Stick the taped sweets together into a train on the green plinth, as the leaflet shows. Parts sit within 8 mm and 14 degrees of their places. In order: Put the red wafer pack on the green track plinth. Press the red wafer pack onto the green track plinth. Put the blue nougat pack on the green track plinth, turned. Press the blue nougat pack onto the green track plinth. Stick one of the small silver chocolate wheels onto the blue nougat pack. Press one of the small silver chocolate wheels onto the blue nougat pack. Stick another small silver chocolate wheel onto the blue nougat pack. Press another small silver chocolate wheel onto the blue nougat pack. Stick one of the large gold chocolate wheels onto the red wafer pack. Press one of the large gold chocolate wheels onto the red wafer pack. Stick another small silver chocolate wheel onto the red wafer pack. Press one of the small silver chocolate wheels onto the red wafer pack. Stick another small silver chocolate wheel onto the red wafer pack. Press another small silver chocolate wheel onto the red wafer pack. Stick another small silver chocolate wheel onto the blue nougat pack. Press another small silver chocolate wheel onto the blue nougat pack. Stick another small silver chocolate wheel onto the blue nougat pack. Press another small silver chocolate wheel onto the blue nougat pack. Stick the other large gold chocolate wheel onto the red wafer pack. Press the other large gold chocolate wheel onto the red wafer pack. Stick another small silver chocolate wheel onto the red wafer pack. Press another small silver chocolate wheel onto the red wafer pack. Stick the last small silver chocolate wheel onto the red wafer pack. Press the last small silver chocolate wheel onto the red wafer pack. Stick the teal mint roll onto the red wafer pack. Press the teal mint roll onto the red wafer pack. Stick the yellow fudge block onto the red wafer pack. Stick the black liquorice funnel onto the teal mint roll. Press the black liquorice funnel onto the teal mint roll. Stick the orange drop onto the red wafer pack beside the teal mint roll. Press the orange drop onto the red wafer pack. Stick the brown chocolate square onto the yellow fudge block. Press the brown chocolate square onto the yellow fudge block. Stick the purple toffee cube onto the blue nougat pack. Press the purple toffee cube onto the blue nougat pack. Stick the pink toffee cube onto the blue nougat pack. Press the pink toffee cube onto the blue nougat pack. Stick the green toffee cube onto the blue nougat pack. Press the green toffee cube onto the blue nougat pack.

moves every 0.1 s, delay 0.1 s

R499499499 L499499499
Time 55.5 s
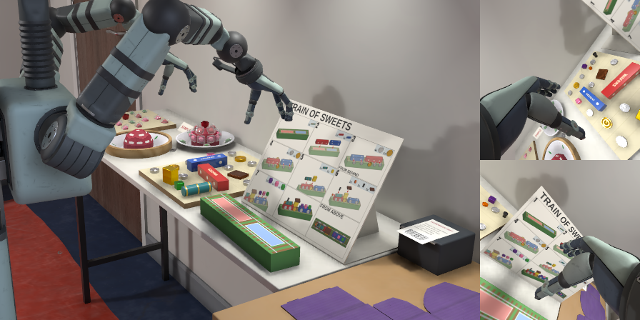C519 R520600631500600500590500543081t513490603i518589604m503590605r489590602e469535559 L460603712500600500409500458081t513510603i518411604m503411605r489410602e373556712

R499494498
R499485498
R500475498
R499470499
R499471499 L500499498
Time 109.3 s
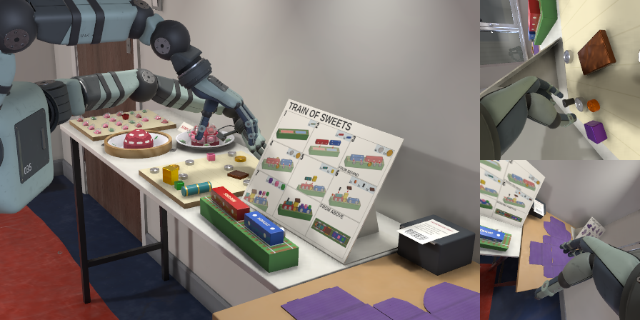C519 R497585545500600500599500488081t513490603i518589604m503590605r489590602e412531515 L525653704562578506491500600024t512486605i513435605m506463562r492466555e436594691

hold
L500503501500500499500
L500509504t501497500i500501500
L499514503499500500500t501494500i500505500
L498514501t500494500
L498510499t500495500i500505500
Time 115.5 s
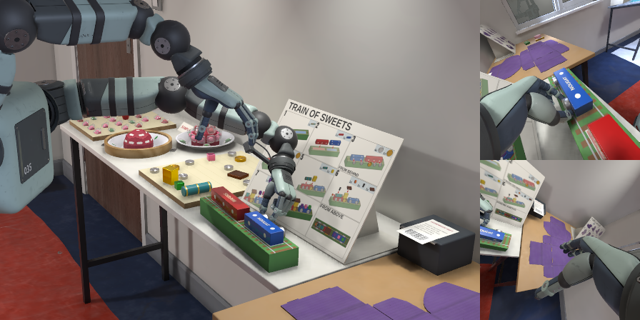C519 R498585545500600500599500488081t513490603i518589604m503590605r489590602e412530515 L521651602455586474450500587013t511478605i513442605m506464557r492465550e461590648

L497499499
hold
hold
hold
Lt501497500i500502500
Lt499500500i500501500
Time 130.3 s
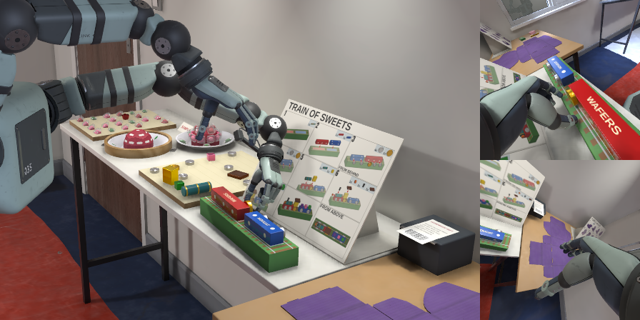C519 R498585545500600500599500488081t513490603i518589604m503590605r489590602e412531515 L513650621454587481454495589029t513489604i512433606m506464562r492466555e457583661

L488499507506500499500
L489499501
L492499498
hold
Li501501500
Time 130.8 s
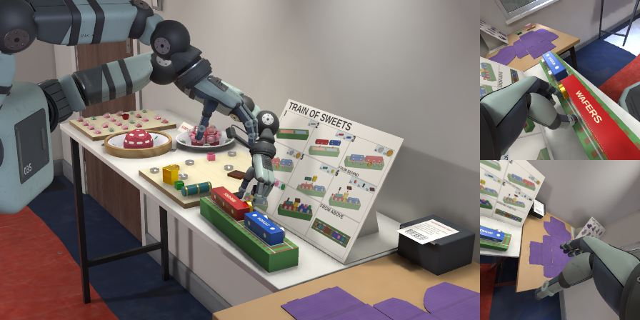C519 R498585545500600500599500488081t513490603i518589604m503590605r489590602e412531515 L509650624455588487454490588028t513489604i512432605m505464562r492466555e455576663

hold
L497499498i502501500
hold
L498499498i502502500
L501498500
L504495503i502502500
L506488507
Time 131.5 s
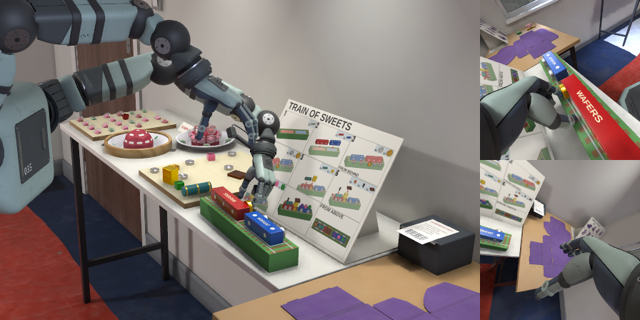C519 R497585545500600500599500488081t513490603i518589604m503590605r489590602e412531515 L510649624454588487454489588028t513489604i513433605m505464562r492466555e455576663

L505483513501501499500t500498500i500502500
L500483524502501495500t500497500i499503500
L495487535504501491500t500495500i499504500m501500498r500500498
L491492543505502486500t500499500i499500500m501500500r500500501
L490495545507502483500m500500501r500500501
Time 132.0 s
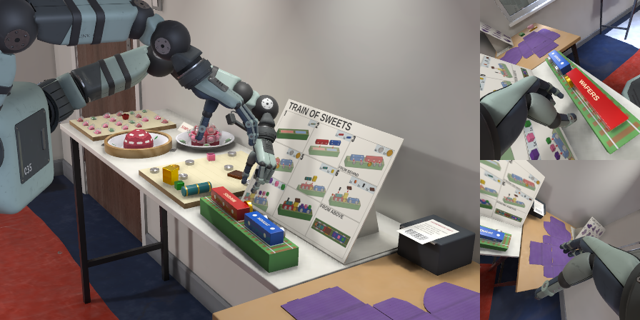C519 R498585545500600500599500488081t513490603i518589604m503590605r489590602e412531515 L511643636462592491454490588023t513486605i513437605m505464561r492466554e452571666

L488497546507502482500r500500501
L488499546507502482500i500499500e474481522
L487501546507502482500e473486523
L487501546508502482500e473488521
L487501546508502482500
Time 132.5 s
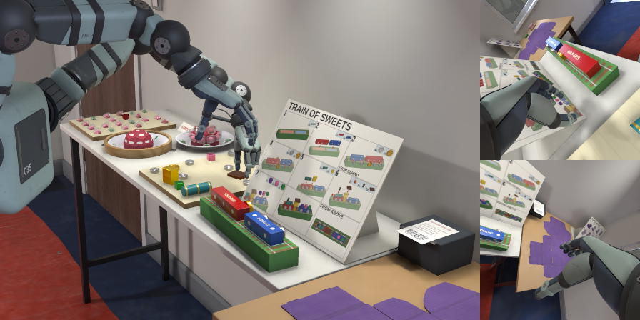C519 R497585545500600500599500488081t513490603i518589604m503590605r489590602e412531515 L506643661494600504455494589024t513486604i513435605m505464563r492466556e439560678

L488501546507502482500
L487502546507502482500
L487503546507501482500
L487503546507501482500
L487504546507501482500
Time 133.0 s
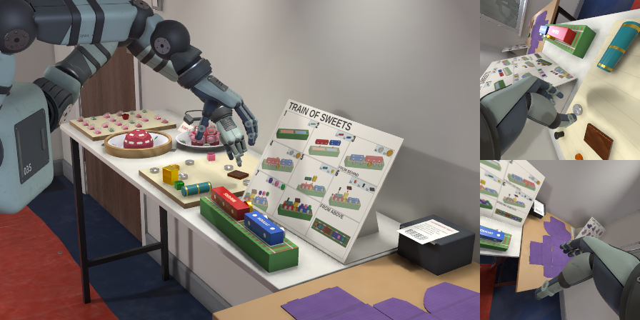C519 R497585545500600500599500488081t513490603i518589604m503590605r489590602e412531515 L501645686526595516456497590024t513486604i513435605m505464563r492466555e424557689

L488506545507501482500e483509515
L489507544507501482500e492510510
L489509541506501485500e498514508
L490511536505501488500e501519508
L493511526503500493500e504518507
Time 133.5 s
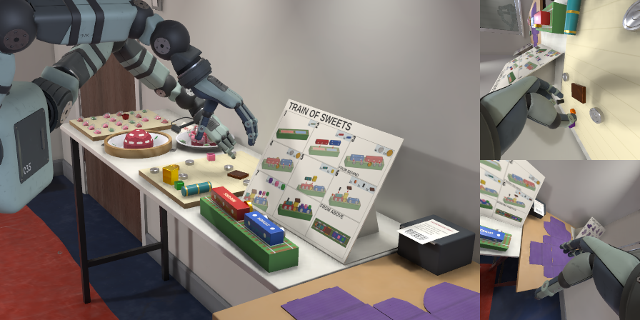C519 R497585545500600500599500488081t513490603i518589604m503590605r489590602e412531515 L496649709553581525457500590024t513486604i513435605m505464563r492466555e416562696

L496510515502500496500e504515505
L498507506
L498503502
hold
hold
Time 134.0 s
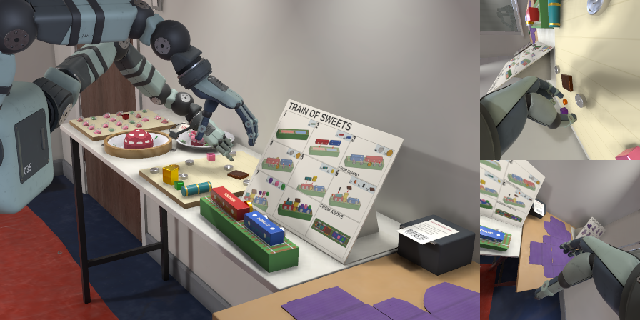C519 R498585545500600500599500488081t513490603i518589604m503590605r489590602e412531515 L495653715557577528457500590024t513486604i513435605m505464563r492466555e417568698

L499499499
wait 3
L499505499
L500511500499500500500t500498500i500502500
L500516500t500495500i500505500
L500517500
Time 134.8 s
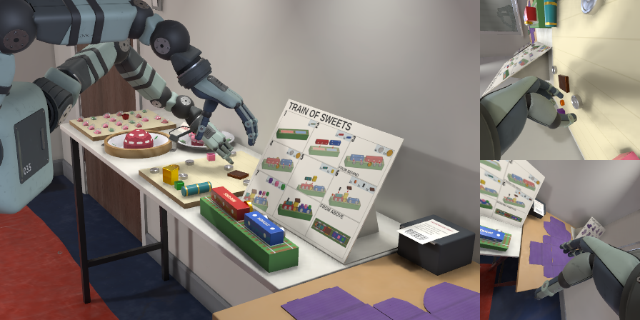C519 R497585545500600500599500488081t513490603i518589604m503590605r489590602e412531515 L495656715557578527457500590023t513486605i513436605m505464563r492466555e417570699

L499512499t500495500i500505500
L499506499t500496500i500505500
Lt500496500i500505500
Lt500496500i500505500
Lt500499500i500502500
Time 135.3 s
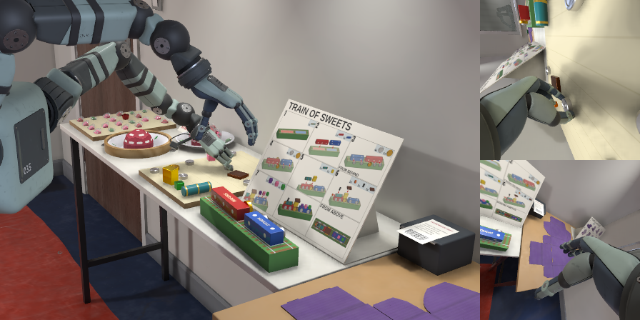C519 R497585545500600500599500488081t513490603i518589604m503590605r489590602e412531515 L495661715557578527457500590015t512480605i513442606m505464563r492466555e418575700

Lt501495499i501506499m500500499r500500499
Lt501493498i501508498m500500497r500500497
L499498499t501491498i501509498
L499489495500500501500i501509498m500500497
L500479490500500502500t501494499i501507498m500500497r500500498
L503475479498500505500t500495499i500506499r500500498
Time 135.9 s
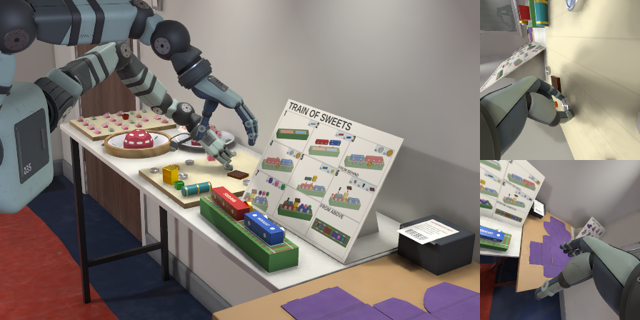C519 R498585545500600500599500488081t513490603i518589604m503590605r489590602e412531515 L495660715556578527457500590013t512479604i513443606m505464560r492466553e418573700

L505479469496500509500r500499498
L507483461494500514500m500499499
L508486458492500517500i501506499
L508489457491499518500
L508491457491499518500
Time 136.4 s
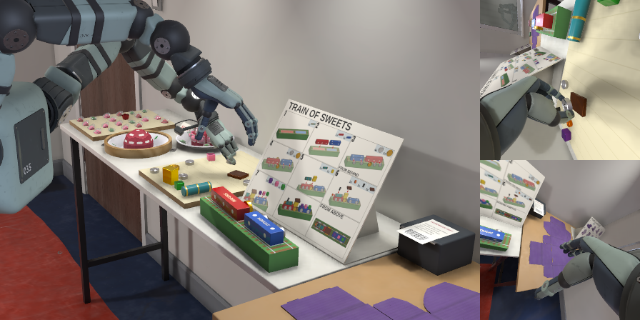C519 R497585545500600500599500488081t513490603i518589604m503590605r489590602e412531515 L498651699541589520457500590014t512480604i512443606m505463557r492465550e424561691

L508492455491500518500e517497486
L508492455491500518500e518501487
L508493456492499518500e519505487
L508494456492499518500
L508494455491500518500
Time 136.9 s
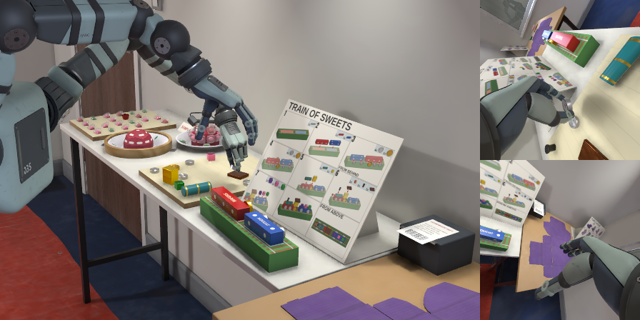C519 R497585545500600500599500488081t513490603i518589604m503590605r489590602e412531515 L502647676509599505456500590014t512480604i512443606m505463557r492465550e433559683

L508495455491500518500
L508496456491499518500
L508497456491499518500
L508498456491500517500
L507500456491500517500
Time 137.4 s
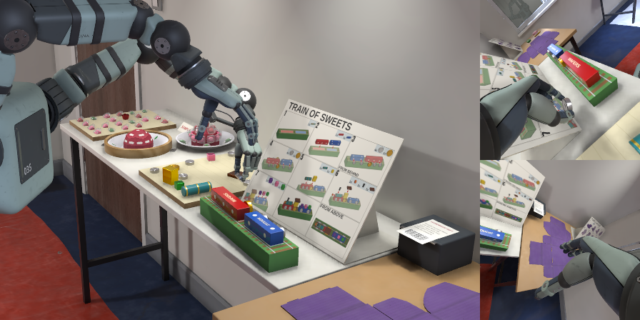C519 R498585545500600500599500488081t513490603i518589604m503590605r489590602e412531515 L506645653476596488455500589014t512480604i512443606m505463557r492465550e444567677

L505502458492499515500
L503504462494499512500
L501507471496500507500
L498508481
L498506490
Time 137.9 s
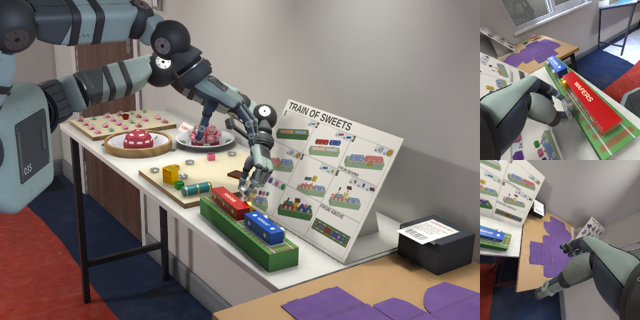C519 R498585545500600500599500488081t513490603i518589604m503590605r489590602e412531515 L508646633454586477455500589014t512480604i512443606m505463557r492465550e453580670

L498502495
hold
L498500499500500500500
hold
hold
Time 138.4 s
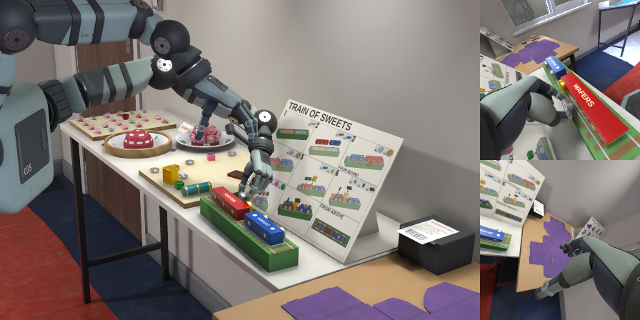C519 R497585545500600500599500488081t513490603i518589604m503590605r489590602e412531515 L508648630454586477455500589014t512480604i512443606m505463557r492465550e453580669

L499499499
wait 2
L496501496500499500500
L493503493500498500500
L493503494
L495501497
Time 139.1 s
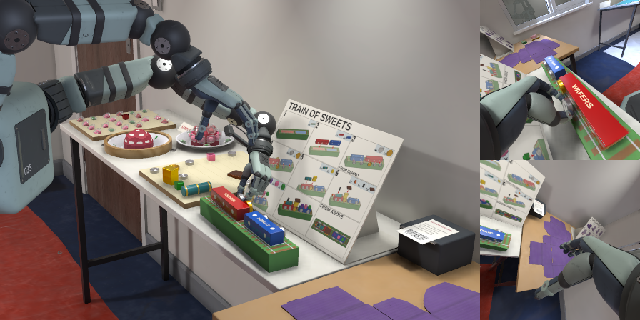C519 R498585545500600500599500488081t513490603i518589604m503590605r489590602e412531515 L507649629454586476453500589014t512480604i512443606m505463557r492465550e453580669

L496501498
L496501498t500496500i501505499
Lt500499500i500502500
L497500499t501500500i500499500
Lt500501500
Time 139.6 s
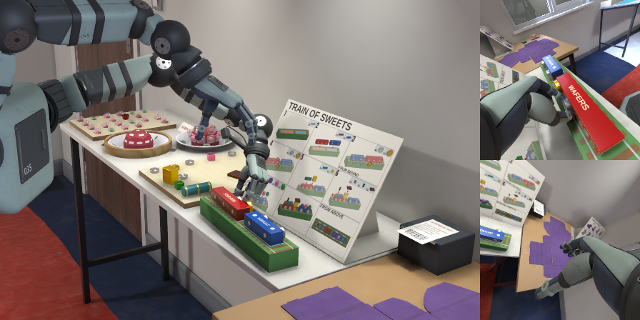C519 R498585545500600500599500488081t513490603i518589604m503590605r489590602e412531515 L506650628454586476453500588014t512480605i513443606m505463557r492465550e452579669

L498499499i500499500
Lt500501500i500499500
Lt500503500i500497500
Lt500505500i500494500m500500502r500500502
L499499500m500501503r500501503
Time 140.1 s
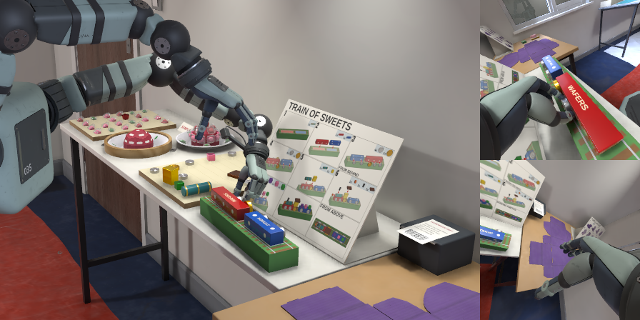C519 R497585545500600500599500488081t513490603i518589604m503590605r489590602e412531515 L505650628454586476453500588017t512482605i513441606m505463557r492465550e452579670

L504499502t501502500i500498500m500501504r500501504
L509499505501500500500m500500503
L506500508503500500500m500500503r500500502
L500499510506500500500
L494498512508500500500
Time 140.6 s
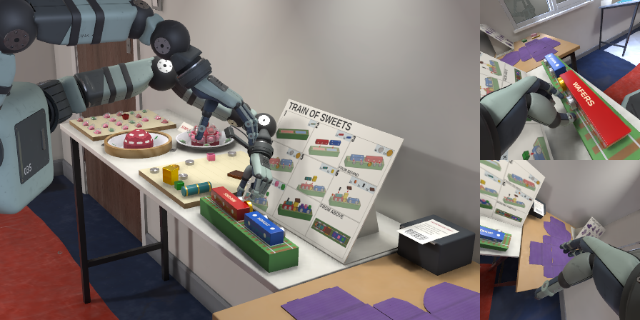C519 R498585545500600500599500488081t513490603i518589604m503590605r489590602e412531515 L508651630454586477453499588023t513485605i513436606m505464561r492466555e453581668

L490498511508500500500
L489499506505500500500
L490499500
L492500498501500500500
Li500500499
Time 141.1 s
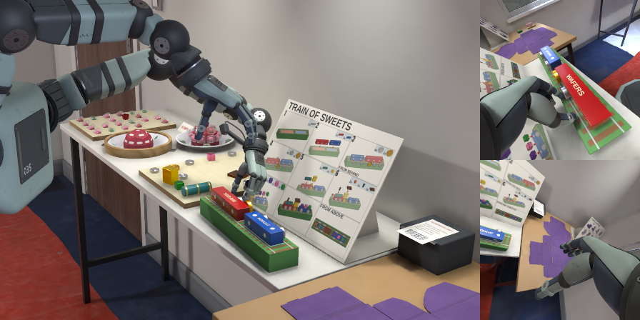C519 R497585545500600500599500488081t513490603i518589604m503590605r489590602e412531515 L504651634454588486453490588023t513485605i513436606m505464562r492466555e452574668

Li501501499
L497499498
L497499498
Li501502500
hold
L501497500
L504495503
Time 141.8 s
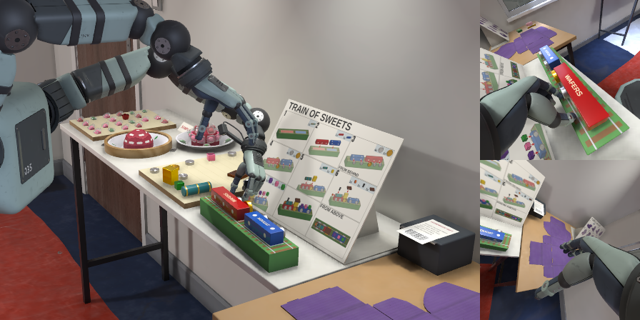C519 R498585545500600500599500488081t513490603i518589604m503590605r489590602e412531515 L504651634454588486453489587023t513485605i512436605m505464562r492466555e451573668

L505490507
L504485512500500499500t500501500i500498500
L500484523501500496500
L495487535503500493500
L490490545505500489500t500501500
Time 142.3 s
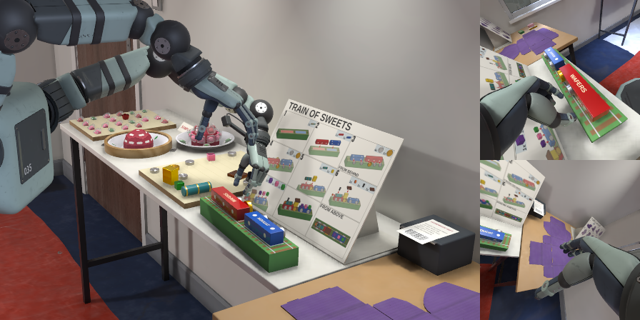C519 R498585545500600500599500488081t513490603i518589604m503590605r489590602e412531515 L506646640456589486453490588023t513485605i513436605m505464562r492466555e450572670

L486493550506500486500
L485497552507500484500
L485499552508500483500
L486499552508499484500
L487499552508499484500
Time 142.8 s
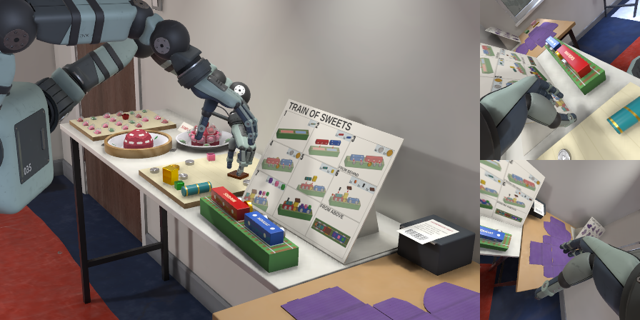C519 R497585545500600500599500488081t513490603i518589604m503590605r489590602e412531515 L501644666479598497450493587024t513486605i513435605m505464562r492466555e438561679

L489501552508499484500
L491501553508499483500e479499518
L492501553509499483500e480504520
L494502553509499484500
L495502553509499484500
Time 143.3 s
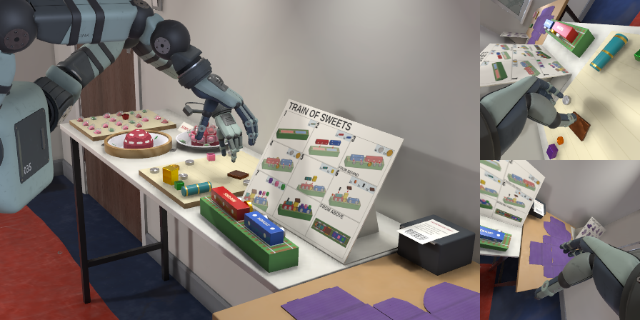C519 R497585545500600500599500488081t513490603i518589604m503590605r489590602e412531515 L497645694509599511447496585024t513486605i513435605m505464562r492466555e427558687

L497502552509499484500
L498503552509499484500
L499504552508499484500
L499505552508499484500
L500506550509499484500
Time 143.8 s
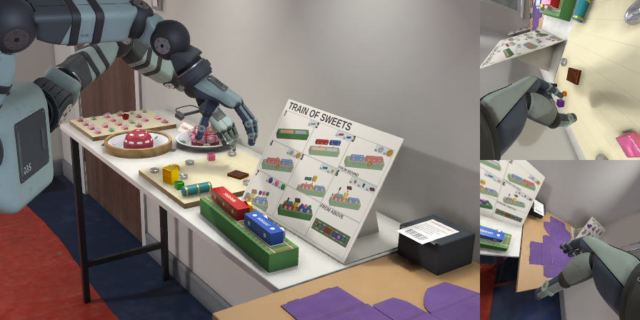C519 R497585545500600500599500488081t513490603i518589604m503590605r489590602e412531515 L496647723535590526444498583024t513486605i513435605m505464562r492466555e419567697

L501508544507499488500
L502509536505499492500
L500510526503499495500
L499510515
L498506507
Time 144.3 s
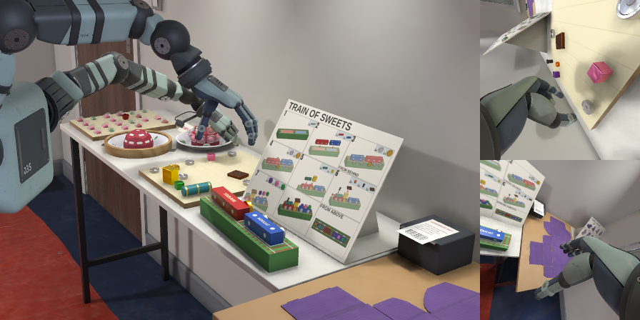C519 R498585545500600500599500488081t513490603i518589604m503590605r489590602e412531515 L497652745551578536443500582024t513486605i513435605m505464562r492466555e415587703

L499502502
hold
hold
hold
hold
L498504498
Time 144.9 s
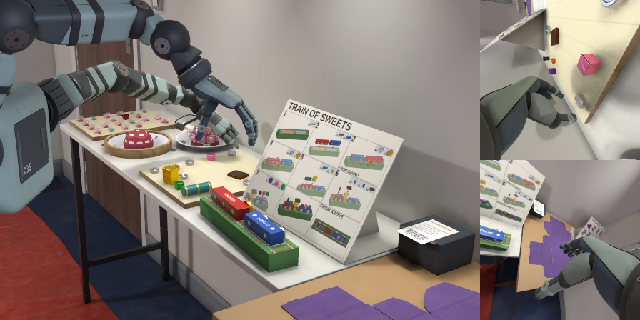C519 R497585545500600500599500488081t513490603i518589604m503590605r489590602e412531515 L497654748551578536442500582024t513486605i513435605m505464562r492466555e415591704

L497510499t500498500i500501500
L497515499t500494500i500504500
L498516498
L498512498t500495500i500504500
L498506498t500495500i500504500
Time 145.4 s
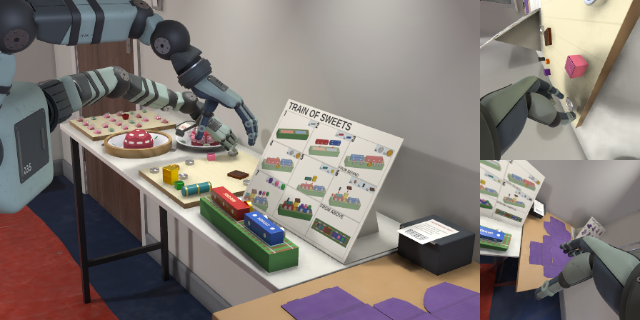C519 R497585545500600500599500488081t513490603i518589604m503590605r489590602e412531515 L497659748551578536442500582019t513482605i513438605m505464562r492466555e416596703

L498502498499500499500t501495500i500504500
L498501498t501495500
Lt501494500i500505500
L499501498500500501500t502498499i501503499
Lt502493498i501507499m500500498r500500499
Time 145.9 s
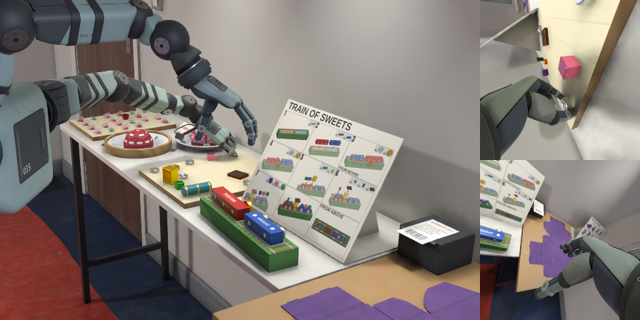C519 R497585545500600500599500488081t513490603i518589604m503590605r489590602e412531515 L497660748552577536442501582014t511478605i512440605m505464562r492466555e416598703

L499500497i501508498m500500497r500500497
L499494496
L498487494t502493499m500500497
L498482492t501494499i501506499m500500497r500500498
L497483487500500501500t500496499i501504499r500500498
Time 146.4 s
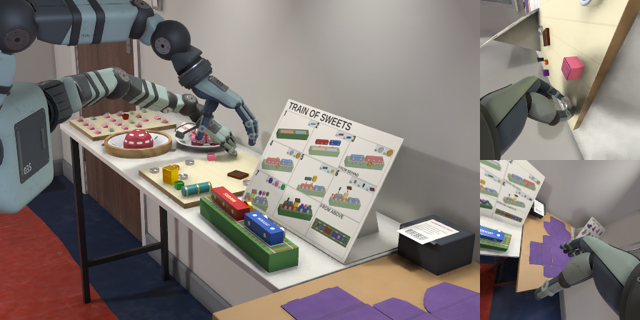C519 R498585545500600500599500488081t513490603i518589604m503590605r489590602e412531515 L497659747551578536442500582012t512477604i512441605m505464559r492466552e415595704

L496485482499500503500r500499498
L495487480498500504500
L495488475496500506500e507472493
L495488464493501510500
L495488455491502514500
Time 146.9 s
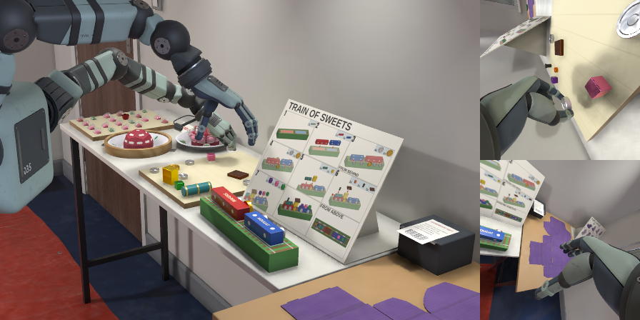C519 R497585545500600500599500488081t513490603i518589604m503590605r489590602e412531515 L496653738547582533443500582013t512478604i513441605m505464557r492465550e416581702

L496489450490502516500
L496491449490502517500t500495499r500500501
L497492448490503516500t500494499i501506500
L499493448489503516500i501506499m500499499r500500499
L500494448489502516500
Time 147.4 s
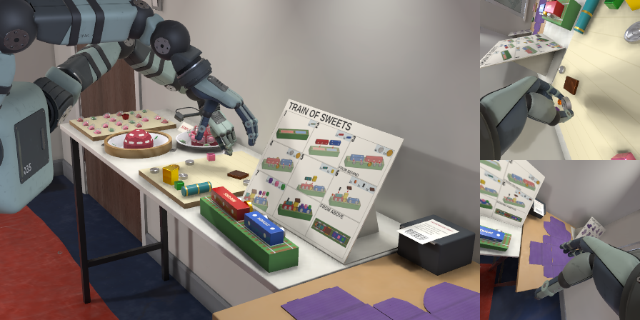C519 R497585545500600500599500488081t513490603i518589604m503590605r489590602e412531515 L494649712524596516446500584013t512477604i513441605m505464557r492465551e422565694

L502494449490502516500t500495499i500505499
L503494449491502516500t500496499i500504499
L505495448491502516500r500500501
L506496448490502517500m500500501
L508496449490503517500
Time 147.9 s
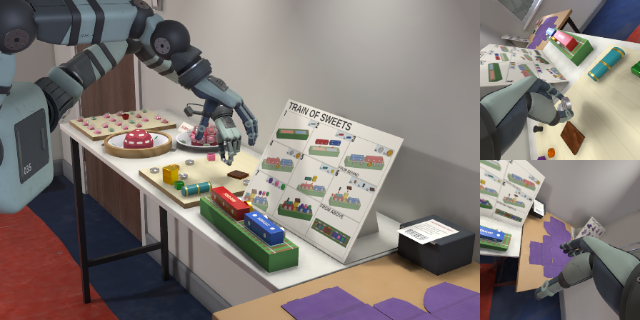C519 R497585545500600500599500488081t513490603i518589604m503590605r489590602e412531515 L495646685495600498449500586013t511478604i513441605m505463556r492465549e430562687

L510497449491503516500
L511498449491502516500
L510499449491502516500
L510501450492502515500
L508503454494501512500
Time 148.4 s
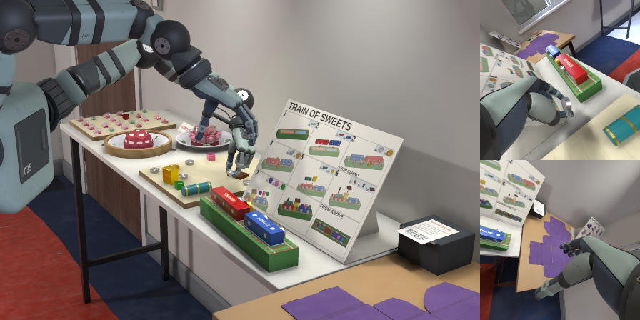C519 R498585545500600500599500488081t513490603i518589604m503590605r489590602e412531515 L500645658466592482453500588013t511478604i513441605m505463557r492465550e442571681

L505505462495501507500
L501507474497500503500
L498507485499500501500
L498505493
L499502496
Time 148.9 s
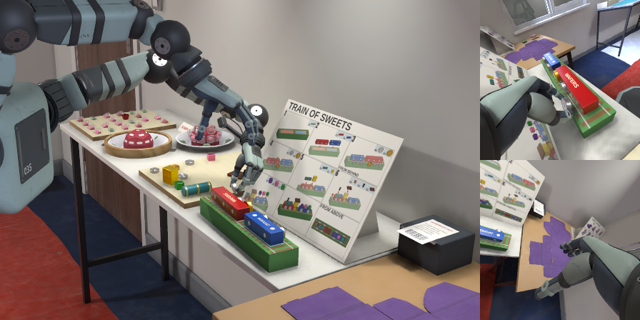C519 R497585545500600500599500488081t513490603i518589604m503590605r489590602e412531515 L503648642454585476454500589013t511478604i513441605m505463557r492465550e449578675

hold
L498499499
hold
hold
hold
L495501498500499500500
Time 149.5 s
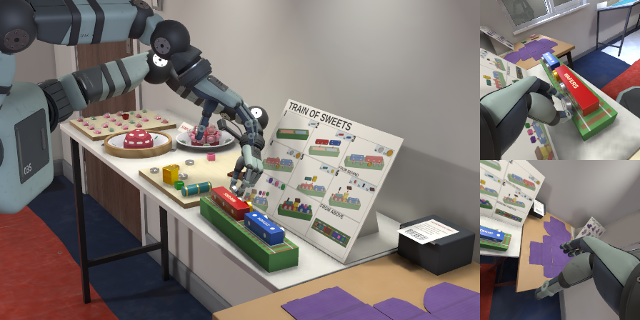C519 R497585545500600500599500488081t513490603i518589604m503590605r489590602e412531515 L502649641454586476455500589013t511478604i513441605m505463557r492465550e449578675

L491503496501498500500
L491503496
L494502497
L496502498
L496501498t500497500i500503500
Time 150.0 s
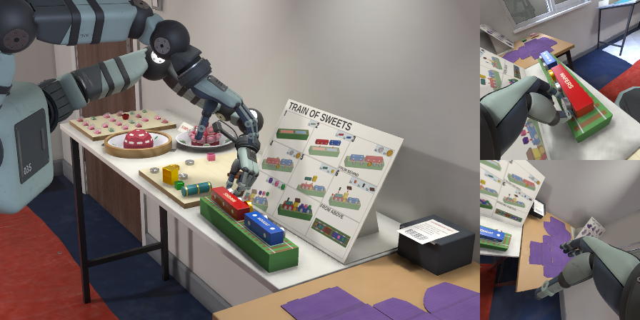C519 R497585545500600500599500488081t513490603i518589604m503590605r489590602e412531515 L500650640454586476453499588013t511478604i513441605m505463557r492465550e448576675

Lt500499500i500501500
L497499499t500501500i500499500
hold
Lt500501500i500499500
Lt500501500i500499500
Lt500503500i500497500
hold
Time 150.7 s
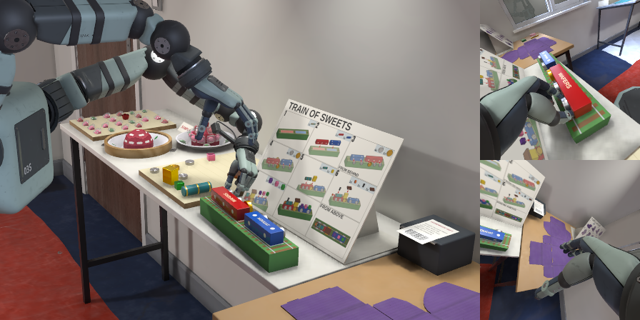C519 R497585545500600500599500488081t513490603i518589604m503590605r489590602e412531515 L499651639454586476453499588016t511479605i512439605m505463557r492465550e448575676

L500499499t501505500m500500502r500501502
L505499502m500501504r500501503
L509499505r500501504
L506499508502500499500t501501500i500501500m500500503
L500499510505500500500m500500502r500500502
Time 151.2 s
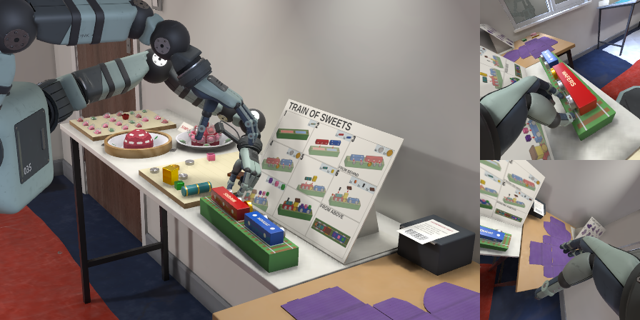C519 R497585545500600500599500488081t513490603i518589604m503590605r489590602e412531515 L502651641454586476453499588022t512484605i512436605m505464561r492466554e449578675

L494498510508500500500
L491499509508500500500r500500501
L490498505506500499500
L490499501
L492499498
